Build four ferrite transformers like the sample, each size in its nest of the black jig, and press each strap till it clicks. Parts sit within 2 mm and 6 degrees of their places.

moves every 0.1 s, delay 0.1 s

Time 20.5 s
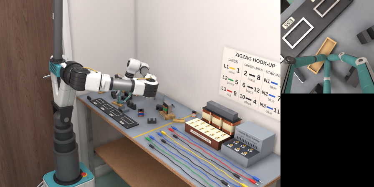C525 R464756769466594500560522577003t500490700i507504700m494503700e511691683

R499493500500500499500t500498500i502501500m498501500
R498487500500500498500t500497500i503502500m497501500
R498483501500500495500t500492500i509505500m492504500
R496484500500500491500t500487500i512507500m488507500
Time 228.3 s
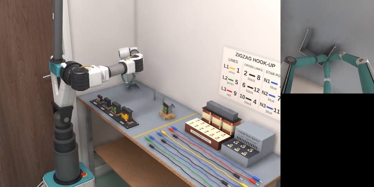C525 R478753833509596525410518461004t500493699i508505700m492504700e492672728

R499499484500513500500
R499499484500512500500
R500499484499512500500
R500499483499512500500
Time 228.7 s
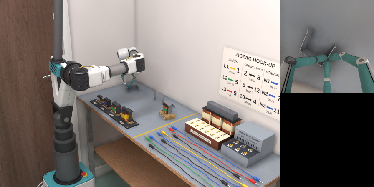C525 R479753828512596524405518475004t500493699i508505700m492504700e494670725

R500499484499512500500
R499499484500512500500
R500499484500512500500
R500499483500512500500
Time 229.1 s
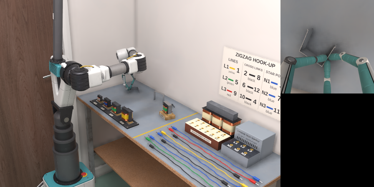C525 R479753822515597521402518488004t500493699i508505700m492504700e496669723

R500499484500513499500
R499499485500512500500e503494496
R499499487500511500500
R500500488499510500500
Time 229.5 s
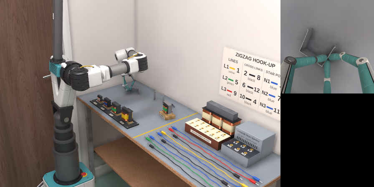C525 R480753816519596519402518502004t500493699i508505700m492504700e498667721

R499501489499508500500
R499501491500506500500
R499500492500505500500
R499500493500505500500
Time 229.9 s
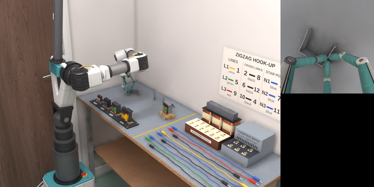C525 R480754813520597517402518512004t500493699i508505700m492504700e498666719

R499500495500504500500
R499500497500503499500
hold
hold
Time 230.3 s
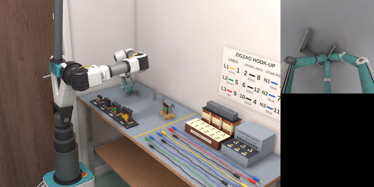C525 R480754811521596516403518516004t500493699i508504700m492504700e499666718

hold
hold
hold
hold
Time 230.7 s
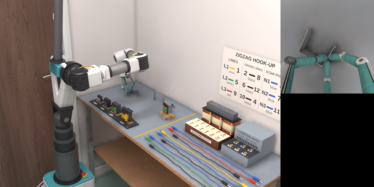C525 R480754810521596516403519517004t500493699i508505700m492504700e499666719

hold
R498500501
hold
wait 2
Rt500503499i499500500m501500500
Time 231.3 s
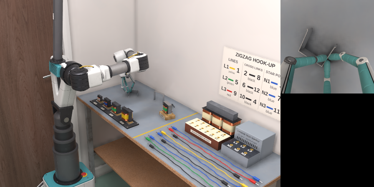C525 R480754811522596516403519517004t500493699i508504700m492504700e499666719

R499499500t500501500i499500500m501500500
R499498500t500499500i501500500m499500500
R499496500t500498500i502500500m498500500
R499489500t500498500m498501500
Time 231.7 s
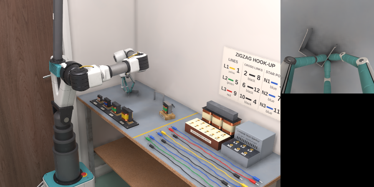C525 R480754811521596516403519517006t500492699i508505700m492505700e499666719

R499482500499499500500t500498500i503501500m497501500
R499481501498492500500t500495500i505503500m495503500
R500485501495485500500t500489500i509505499m491505499
R502489502494479500500t500485500i512507499m488507499
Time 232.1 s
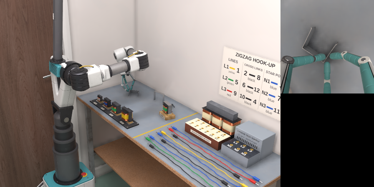C525 R480749811520597515402519510020t500485699i515508700m485508700e499663718

R503490502493476500500t500483501i514508500m486508500
R504491503492473500500t500483500i514508500m486508500
R505491504492471500500t500483500i514508500m486509500
R507493505492468500500t500483500i514509500m485509500
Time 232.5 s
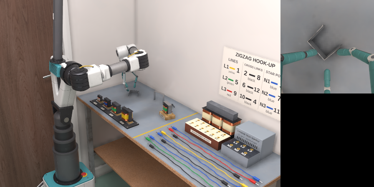C525 R482746811516598512404518479064t500461699i533519699m467519699e498663719

R508494506492466501500t500486500i513508500m487507500
R510496507492463501500
R511497507492462501500t500497500m497502500
R512498507492461502500i501500500m499501500
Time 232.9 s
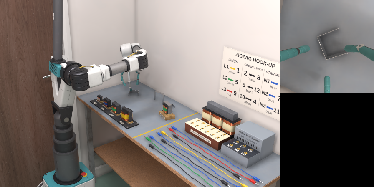C525 R485745813511599508420513442092t500447699i545526700m455526699e497664721

R512499507493461502500
R511500506494462503500
R510500506495464503500
R509501506496466503500
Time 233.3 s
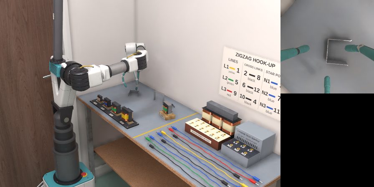C525 R488745815505600504447506415092t500447699i546526700m455526699e496666723

R508502505496469503500
R504505503497476502500
R502506502498483502500
R501505501499490501500
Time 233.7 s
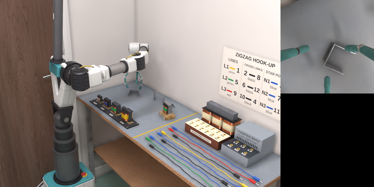C525 R491747816500600501479501402092t500447699i546526700m455526699e494669726

hold
R499500500
hold
hold
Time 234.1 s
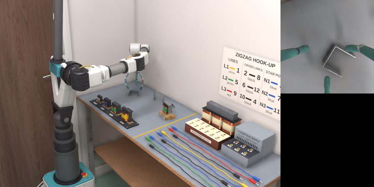C525 R491748816500600500484500401092t500447699i546526700m455526699e493669726

hold
R498505500
R497511499
R497516499
R498517499
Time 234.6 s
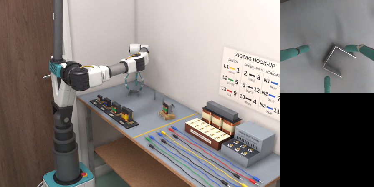C525 R491749816500600500483500401092t500447699i546526700m455526699e493670726

R499517500
R499515500
R498510500
hold
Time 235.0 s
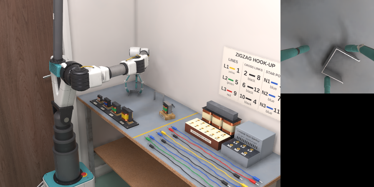C525 R491755816500600500483500401092t500447699i546526700m455526699e493673726

hold
hold
Ri496498500m504498500
hold
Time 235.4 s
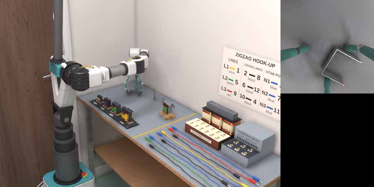C525 R490756816500600500483500401092t500447699i545526700m455526699e493674726

Ri496498500m504498500
Ri496498500m504498500
Ri496498500m504498500
Ri496498500m504498500
Ri496498500m504497500
hold
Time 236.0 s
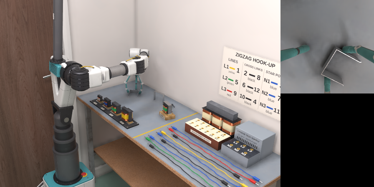C525 R490756816500600500483500401083t500447699i540523700m460523700e493674726

Rm503499500
Rm503501500
hold
hold
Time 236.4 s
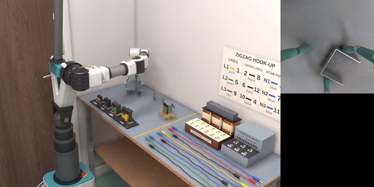C525 R490756816500600500483500401083t500447699i540522700m461522700e493674726

hold
R499498500
R497493499500501499500
R495487497500503499500
R487485492500508500500
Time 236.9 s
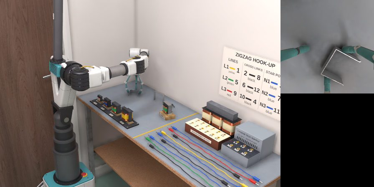C525 R490756816500600500483500401083t500447699i540522700m461522700e493674726

R479486486500512500500
R471490480500517500500
R466492477499519500500
R462495474499521500500
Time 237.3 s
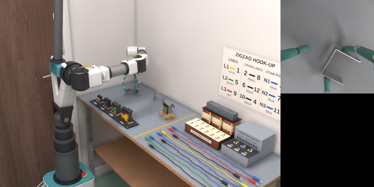C525 R485752812501600501472501404083t500447699i540522700m461522700e496671723

R460497473499522501500
R459499472500524501500
R459499472500524501500
R460500473500524500500e505495491
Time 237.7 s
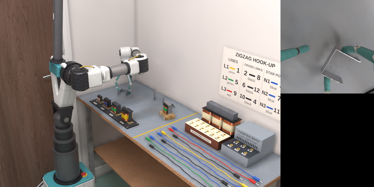C525 R471751802500600501446501416083t500447699i540522700m461522700e500669717

R461501474500523500500e503495494
R463503476499521500500
R467505478499519501500
R475508483499515501500
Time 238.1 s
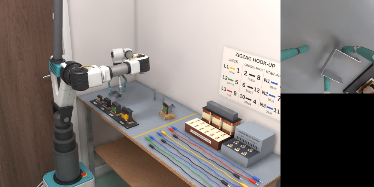C525 R460751795501600501428501430083t500447699i540522700m461522700e500667716

R483510489500510501500
R490508494500506500500
hold
R498501499499501500500
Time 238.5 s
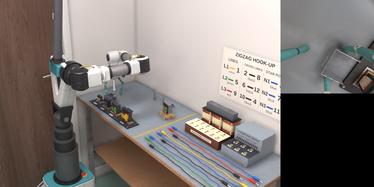C525 R453755790500600501419501441083t500447699i540522700m461522700e501669716

hold
hold
hold
R497501499500500501500
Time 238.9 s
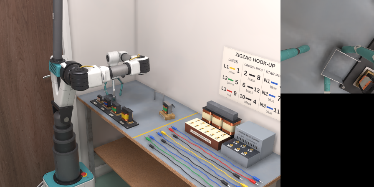C525 R453755790500600500419500442083t500447699i540522700m461522700e501669716

R495503498500501501500
R493503496
R493502496
R494501496
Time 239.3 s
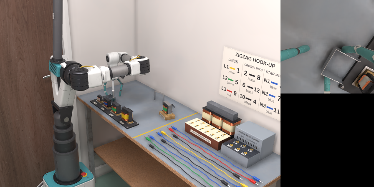C525 R452756789499600500418499442083t500447699i540522700m461522700e501670716

R495500498
R497498498
R497496499
R496494499500500501500
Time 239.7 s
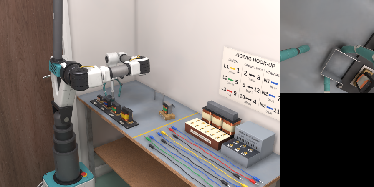C525 R451756788499600500418499442082t500447699i539521700m461522700e501670716

R496492498
R495491498499500502500
R494490497498500503500
R493490496496500505500
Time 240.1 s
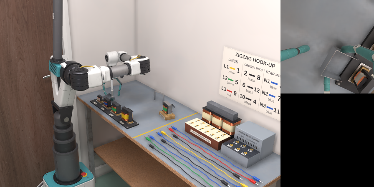C525 R450753787497600499418497442082t500447699i540520700m461522700e501669715

R493490496495500506500
R492492495494500508500
R492494495493500509500
R491496495492500511500
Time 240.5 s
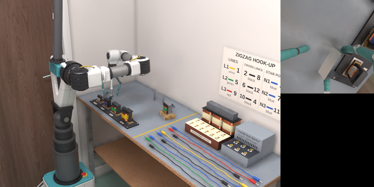C525 R447751786490599494419489443082t500447699i540520700m461522700e501670715

R491498495491500511500
R491500495493500510500
R491501495494500507500
R493501496497500504500
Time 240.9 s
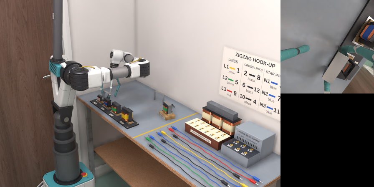C525 R444750783478597485421474444082t500447699i540521700m461522700e501674715

R496499498
R498491499
R499482499
R499470498501500499500
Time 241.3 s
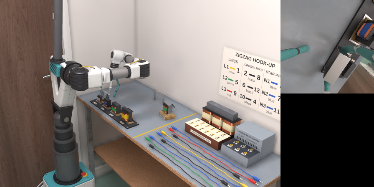C525 R443749783476596484422471445083t500447699i540521700m461523700e501675715

R500463496502500497500
R501458492502500496500
R503456487503500496500
R507456479503500496500
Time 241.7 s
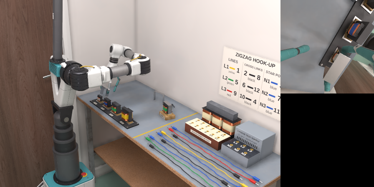C525 R444738781479597486421474444083t500447699i540521700m461523700e502669714

R511458471504500495500
R515464461504500494500
R518471452505500493500
R522481445505500492500
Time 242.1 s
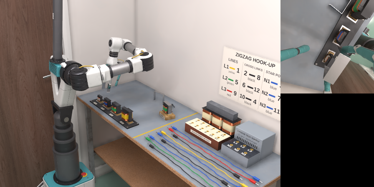C525 R448725771485598491420482443083t500447699i540521700m461523700e506660705

R525489440505500492500
R525495439505500492500e515492431
R524499440504500493500e512495429
R523502444503500494500
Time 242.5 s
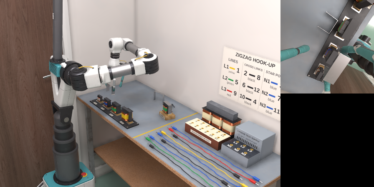C525 R457721752494600497418493443083t500447699i540521700m461523700e512655684

R520505450502500495500
R516508462
R510510475501500498500
R504508487
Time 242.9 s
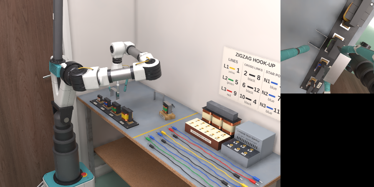C525 R464723737499600501418499443083t500447699i540521700m461523700e513656664

R501505495
hold
hold
hold
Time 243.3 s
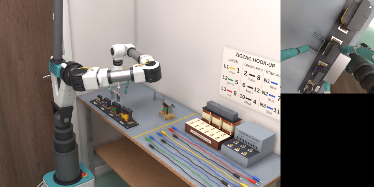C525 R465726735499600501418500442083t500447699i540521700m461523700e514657660

R499503500500500499500
R499508500500499498500
R499511499
R500512500501499498500
R500511500
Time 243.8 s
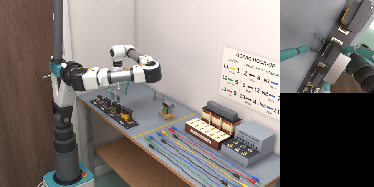C525 R466728734501600501419501442083t500447699i540521700m461523700e514658660

R499509500
R499508500
R498508500
R498511500
